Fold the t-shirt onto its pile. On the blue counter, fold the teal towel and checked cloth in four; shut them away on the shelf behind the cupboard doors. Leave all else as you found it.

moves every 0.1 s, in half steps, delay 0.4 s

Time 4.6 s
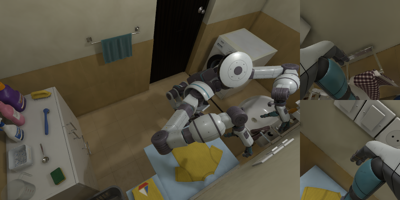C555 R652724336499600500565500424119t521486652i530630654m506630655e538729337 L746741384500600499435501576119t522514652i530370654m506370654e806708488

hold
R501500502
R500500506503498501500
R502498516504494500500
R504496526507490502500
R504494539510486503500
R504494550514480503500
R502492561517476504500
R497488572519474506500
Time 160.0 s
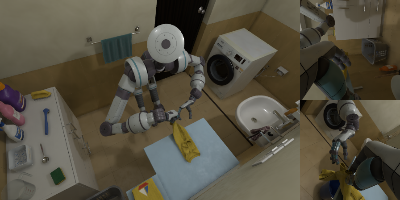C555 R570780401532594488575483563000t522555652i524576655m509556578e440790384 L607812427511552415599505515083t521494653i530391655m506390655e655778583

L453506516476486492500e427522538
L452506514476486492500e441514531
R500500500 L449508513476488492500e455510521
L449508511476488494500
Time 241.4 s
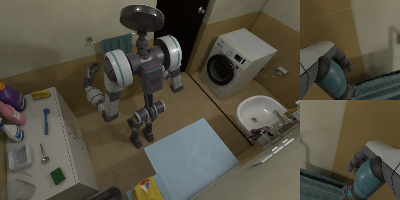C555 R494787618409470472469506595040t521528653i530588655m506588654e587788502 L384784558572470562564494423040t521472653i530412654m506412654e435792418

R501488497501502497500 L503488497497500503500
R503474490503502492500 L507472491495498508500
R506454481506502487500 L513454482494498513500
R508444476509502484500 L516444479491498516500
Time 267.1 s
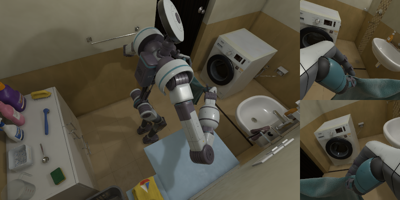C555 R646762478474565572595504530000t519545653i526564654m506563656e599736322 L617763543537565434414496449000t524452652i530431654m506436654e464756587

B522519425
B522519424
B522518426
B520516433
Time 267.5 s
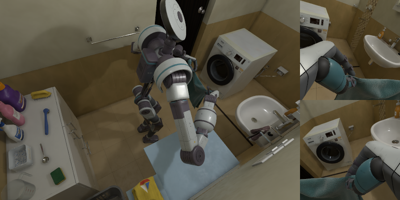C555 R651762468485565575599505516000t519545653i526564654m506563656e584736320 L632763536527565429408496462000t524452652i530431654m506436654e483756600

B517514443
B513511456
B508508470
B503504486
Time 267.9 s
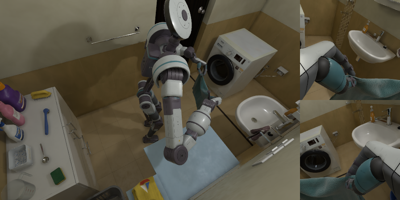C555 R655762452501565576600505495000t519545653i526564654m506563656e558736322 L651763523511565425402496482000t524452652i530431654m506436654e519756617

B499504491
B496509484
B493518470
B490525457
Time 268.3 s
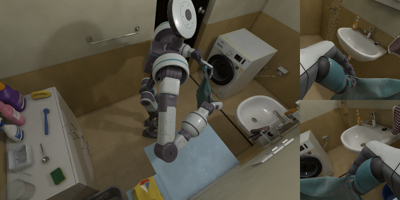C555 R657763443510565575598505483000t519545653i526564654m506563656e542736325 L660764514502565424400496494000t524452652i530431654m506436654e544756623

B488531448
B487534442
B487536440
B487534441
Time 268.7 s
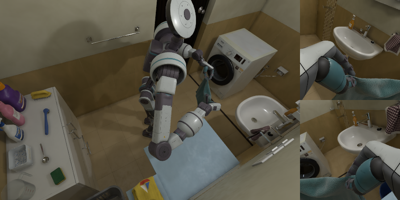C555 R652763440514565575597505477000t519545653i526564654m506563656e534736329 L660763510498566425400496500000t524452652i530431654m506436654e550756626

L502500499 B488531446
B490526454
B492520466
B495512479
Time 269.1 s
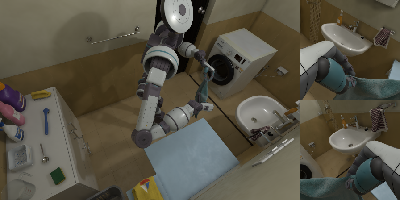C555 R639762437527565571592505462000t518545653i526564654m506563656e505736346 L658763506485565426401496516000t524452653i530431654m506436654e568756637

Li499515494 B498505490
B499500489
B497499476
B493499459
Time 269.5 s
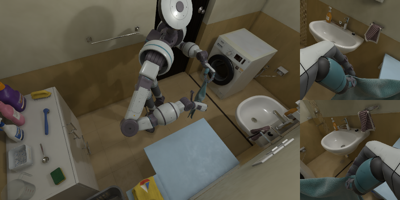C555 R630762436535565567587504451000t518545653i526564654m506563656e483736364 L657763502476565428404496528000t524452653i530431654m506436653e585756643

B490500445
B489501435
B488502428
B487501424
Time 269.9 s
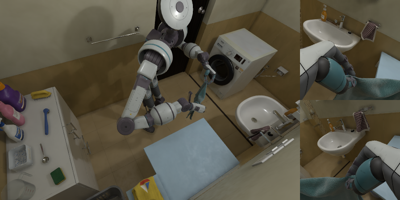C555 R625763431538565566584505446000t518545653i526564654m506563656e476736367 L656764495472565429406496533000t524452653i530431654m506436653e590756642

B488501425
B489501429
B490501438
B491500449
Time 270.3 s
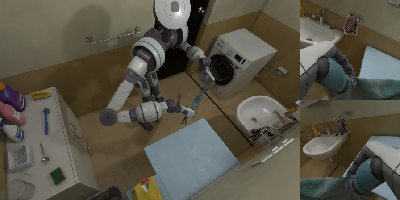C555 R604763418550565557573505431000t518545653i526564654m506563656e448736382 L646763475460565436413496550000t524452653i530431654m506437653e608756632

B494500463
B497500478
hold
hold
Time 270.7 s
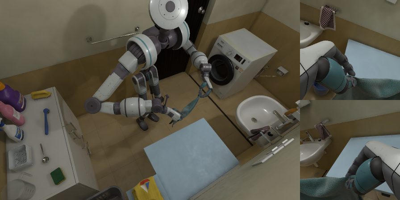C555 R580763409560565547558505419000t518545653i526564654m506564656e419736404 L633763456448565445425496566000t524452653i530431654m507437653e627756617

hold
hold
hold
hold
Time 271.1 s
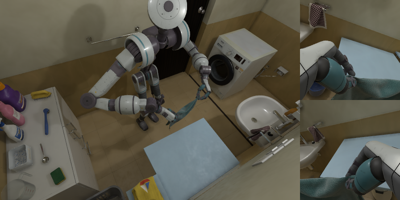C555 R573763407563565543553505415000t518545653i526564654m506564656e409736414 L628763452445565448429496570000t524452653i530431654m507437653e633756611

hold
hold
hold
hold
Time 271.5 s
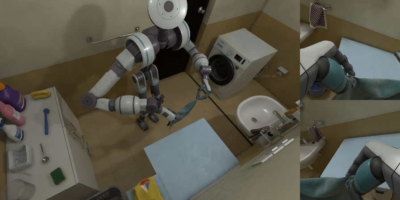C555 R574763407563565543553505416000t518545653i526564654m506564656e410736414 L629763452445565448428496570000t524452653i530431654m507437653e633756611

hold
hold
hold
hold
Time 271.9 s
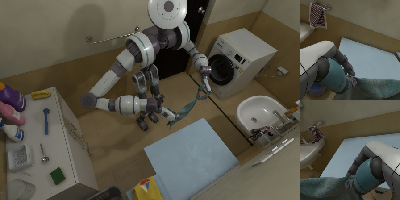C555 R574763407563565543553505416000t518545653i526564654m506564656e410736414 L629763452445565448428496570000t524452653i530431654m507437653e633756611

hold
hold
hold
hold
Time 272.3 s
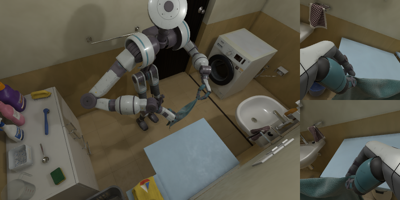C555 R574763407563565543553505416000t518545653i526564654m506564656e410736414 L629763452445565448428496570000t524452653i530431654m507437653e633756611

hold
hold
hold
hold
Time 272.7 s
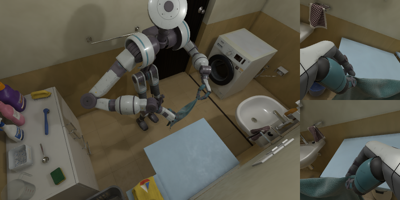C555 R574763407563565543553505416000t518545653i526564654m506564656e410736414 L629763452445565448428496570000t524452653i530431654m507437653e633756611

L499500498
R494500496500502500500 L499500492500502500500
R488500490500504500500 L496500484500504500500
R481500484500506500500 L495500474501506502500
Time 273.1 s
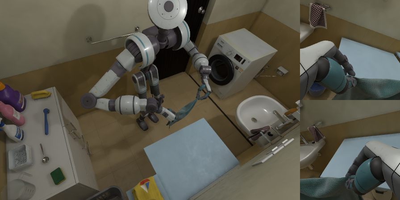C555 R574763407563565543553505416000t518545653i526564654m506564656e410736414 L629763452445565448428496570000t524452653i530431654m507437653e633756611

R475500479501508502500 L492498467503508501500
R469500475503508501500 L490498461503510501500
R469498473501508502500 L490498457500510500500
R469500473500510500500 L490500457501510502500
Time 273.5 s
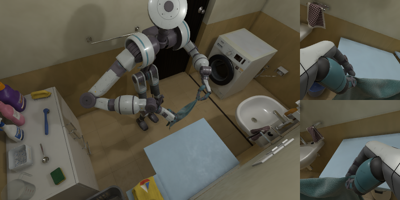C555 R572763406563565542552505415000t518545653i526564654m506564656e409735414 L628763450444565449430496571000t524452653i530431654m507437653e634756609

R469500475500510500500 L488498457501510502500
R467500476501510502500 L491500459503510501500
R469498473503510501500 L492500456502510499500
R473500469503508501500 L496502456503508501500
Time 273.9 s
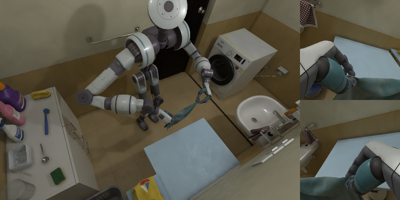C555 R566762400565565539547506412000t518545653i526564654m506564656e404729415 L626763441441565453435495575000t525452653i530431654m507437653e638759599

R480504465501508502500 L501504457503506501500
R492506462501506502500 L508506459501504502500
R503508463503504501500 L515506460
R511510462503502501500 L520508462502500499500
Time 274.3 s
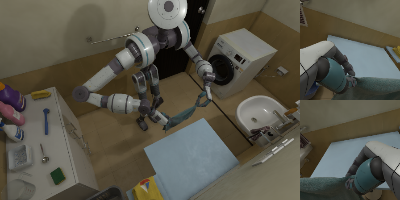C555 R560762395567565535541507409000t518545653i526564654m506564656e399724419 L624763433437565458440493580000t525452653i530431654m507437653e642762588

R516508462e520496469 L520510462503500501500
R517510466501500502500e520498469 L521510464503500501500
R516508468503500501500e521502475 L520506469
R513506474 L516504475502500499500
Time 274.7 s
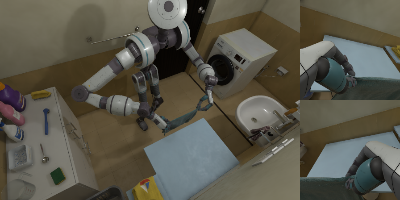C555 R559764387568565534538509408000t518545653i526564654m506564656e398722417 L626765424435565461442491581000t525452653i530431654m507437653e644765578

R508504482501500502500 L513504482
R503504492 L505504492
L504500499
hold
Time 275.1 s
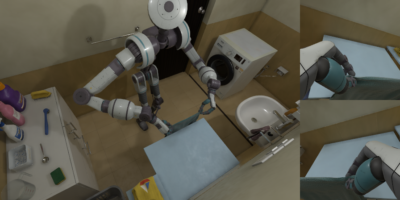C555 R562766380567565535538511408000t518545653i526564654m506564656e402722412 L630766417434565462443489581000t525452653i530431654m507437653e646766570

hold
hold
hold
hold
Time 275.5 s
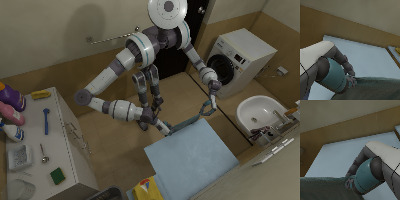C555 R563766379567565535538511408000t518545653i526564654m506564656e404723410 L631767415434565462443489581000t525452653i530431654m507437653e646766567

hold
hold
hold
hold
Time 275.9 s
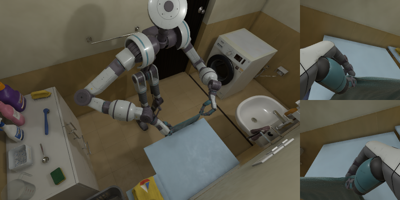C555 R563766379567566535538511408000t518545653i526564654m506564656e404723410 L631767415435565462442489581000t525452653i530431654m507437653e646766567

hold
hold
hold
hold
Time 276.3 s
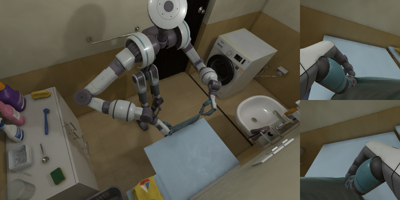C555 R563766379567566535538511408000t518545653i526564654m506564656e404723410 L631767416435565462442489581000t525452653i530431654m507437653e646766567

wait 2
R500508496 L503508497501500502500
R502516493503500501500 L504516494503500501500
R505528490505502502500 L505528492505500502500
R508534486505502502500 L508534488505500502500
R508542486506500504500 L510542486506500504500
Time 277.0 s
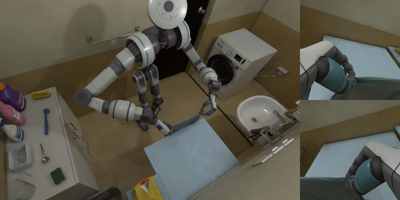C555 R563766379567566535538511408000t518545653i526564654m506564656e404723410 L631767416435565462442489581000t525452653i530431654m507437653e646766567

R509544484508500503500 L510544486506500504500
R508544482508500503500 L511544485508500503500
R510544481508500503500 L511544483508498503500
R510540477506500504500 L511540479508498503500
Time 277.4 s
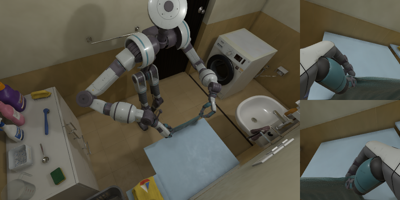C555 R565772377566565537537514408000t518545653i526564654m506564656e406726410 L632773414433565464443485581000t524452653i530431654m507437653e645767565

R512540474508500505500e526518484 L512542476508500503500
R515536471508502505500e529516480 L517538472508500503500
R518534468508502505500e533518481 L520536469510500503500
R519530465508500505500e534520483 L521530466510500503500
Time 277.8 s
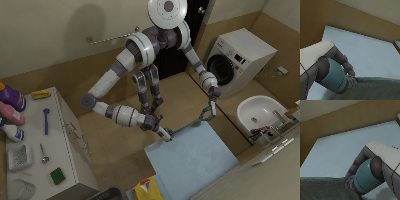C555 R567781373564565541537520409000t518545653i526564654m506564656e411731408 L634782410431565467443480579000t524452653i530431653m507437653e644768562

R516528464508500505500 L521526464510500505500
R518526463508500505500 L521528464510500505500
R519520461508500505500 L524520461508500503500
R520516458508500505500 L523518459508500503500
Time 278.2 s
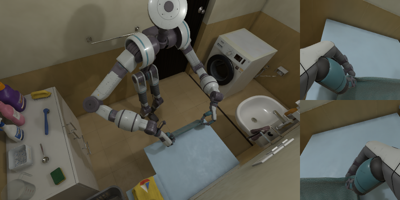C555 R570788367562564544536527411000t518545653i526564654m506564656e416735405 L637790404429564471444473578000t524452653i530431653m507437653e644769555

R520514458506502504500 L523516459508498503500
R522510455506502504500 L525510458507498502500
R522506455506500504500 L525506458504500500500
R522504455505500502500 L525502458504500500500
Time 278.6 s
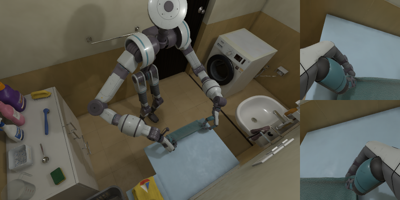C555 R574793360560563549535534413000t518545653i526564654m506564656e424739402 L641795397427563475445466577000t524452653i530431653m507437653e645769544

R522504457503500503500 L526504456505500502500
R520504456503502503500 L526504456505500502500
R522502455503502503500 L524504457504500500500
R519504459503500503500 L524504461504498500500
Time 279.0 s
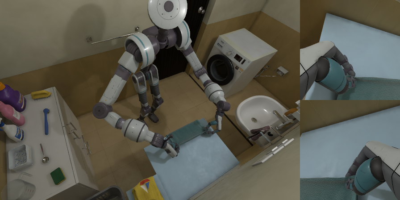C555 R579795351558563552534539414000t518545653i526564654m506563656e433743398 L646797388425563478446462575000t524452653i530431653m507437653e646767533

R517502461503500503500 L523502464504498500500
R514502469503500503500 L519502471
R510502477 L513500478502500499500
R504500488 L509500490502500499500
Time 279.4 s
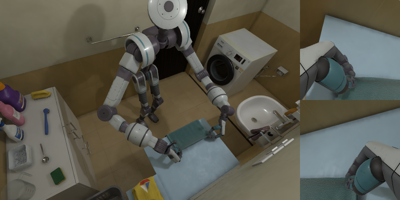C555 R584796343557562553533542415000t518545653i526564654m506563656e442745395 L650798379424562481447458574000t524452653i530431653m507437653e647764522

hold
R497498499
hold
hold
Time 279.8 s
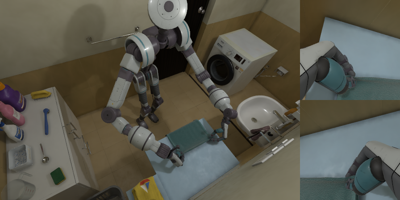C555 R587797337556562555533544417000t518545653i526564654m506563656e449747392 L654798374423562482447456572000t524452653i530431653m507437653e647761514

hold
hold
hold
L504502500t500477491i499513495m500505497
